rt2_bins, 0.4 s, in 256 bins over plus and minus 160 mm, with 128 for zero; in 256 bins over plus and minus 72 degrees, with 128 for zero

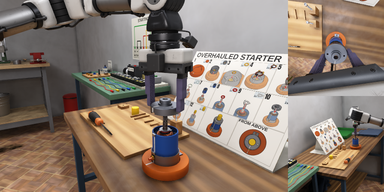R 606 -322 166, 1 -1 -100, 3 -100 1, 68. Camera 241 -568 298, 74 63 -25, 64 -77 -2

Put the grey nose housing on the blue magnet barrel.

0 128 128 125 128 128 128 119
